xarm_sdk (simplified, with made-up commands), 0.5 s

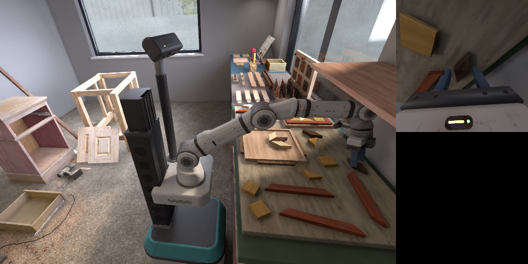R 799 -31 55, 16 -19 -97, 75 66 -1, 52. Base. Camera 247 -730 630, -15 83 -54, 99 14 -5
arm.set_servo_cartesian([798.8, -30.5, 55.5, -179.7, 14.4, 131.7])
arm.set_gripper_position(401)
base.move(0.0, 0.0, 0.0)

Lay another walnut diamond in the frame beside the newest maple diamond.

arm.set_servo_cartesian([798.5, -30.4, 49.5, -179.6, 14.6, 131.7])
